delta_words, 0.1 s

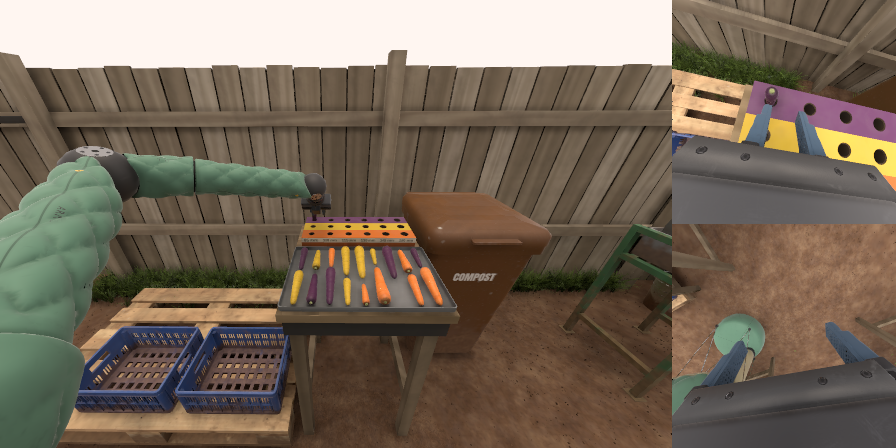R 668 204 140, 0 100 0, 98 0 -21, 110. L -75 392 863, 0 75 66, 100 0 0, 34. Base. Head 12 27. Camera 499, 0 46 89, 100 0 0

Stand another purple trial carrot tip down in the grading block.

R away 1 L right 31 up 5 near 23 tipnear 10 B500500500
